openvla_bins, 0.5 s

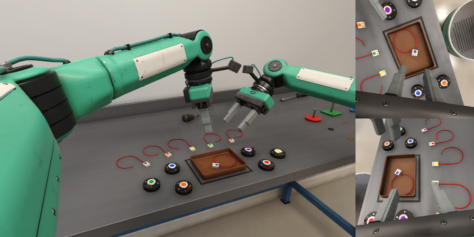R 180 13 694, -65 76 -4, -46 -35 81, 58. L 84 19 598, 22 91 35, -19 40 -90, 31. Camera 393, -2 -92 -40

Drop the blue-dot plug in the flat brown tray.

done
